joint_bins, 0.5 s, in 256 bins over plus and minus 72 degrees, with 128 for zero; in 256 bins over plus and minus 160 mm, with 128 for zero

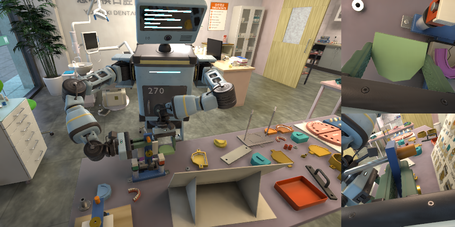R joints 100 34 -121 75 21 70 64, 480 -74 227, -25 97 1, 96 25 -12, 11. L joints 99 7 -111 114 59 -85 127, 369 4 85, 40 10 -91, 24 -97 0, 77. Torso joints 505. Base. Camera 1057 -15 678, -87 5 -48, 4 100 2

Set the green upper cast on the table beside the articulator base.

128 128 128 128 128 128 128 22 119 130 119 127 116 133 132 172 129 128 128 128
